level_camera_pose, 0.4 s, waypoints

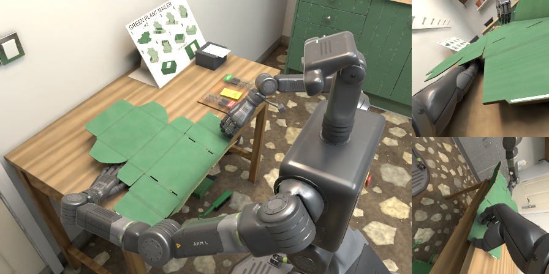R 103 915 1002, -36 91 23, -54 0 -84, 42, tips 15 18 125, 21 76 125, 4 75 125, -13 76 121, -28 78 109. L -302 974 746, 16 91 39, -34 42 -84, 30, tips 56 -104 74, 26 -144 97, 4 -153 102, -18 -145 98, -40 -123 85. Base. Camera 1767, 0 69 73, 100 0 0
R526729500464591523446500416042t500500500i500500500m500500500r500500500l500500500 L425743437516591539466542416030t500500500i500500500m500500500r500500500l500500500 B500500500

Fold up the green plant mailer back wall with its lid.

R526729500465591523446500416042i500499500m500501500r500499500 L426743439516591539466542416029i500501500l500500501
